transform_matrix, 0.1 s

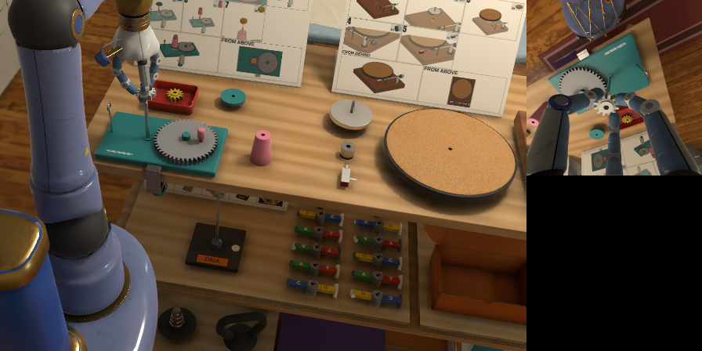R 418 0 148, -1 0 -100, 83 55 -1, 28, tips 0 -27 147, 8 6 147, -26 15 147. Base. Camera -631 -345 966, 72 5 -69, 14 -99 8
matrix: -0.553 0.833 -0.007 0.418 0.833 0.553 0.002 0.000 0.005 -0.005 -1.000 0.148; gripper: 0.028; thumb: 0.000 -0.027 0.147; index: 0.008 0.006 0.147; middle: -0.026 0.015 0.147
base: 0.000 0.000 0.000

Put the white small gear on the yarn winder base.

matrix: -0.555 0.832 -0.010 0.417 0.832 0.555 0.001 0.001 0.007 -0.007 -1.000 0.144; gripper: 0.013; thumb: 0.000 -0.019 0.144; index: 0.003 0.000 0.144; middle: -0.021 0.011 0.146
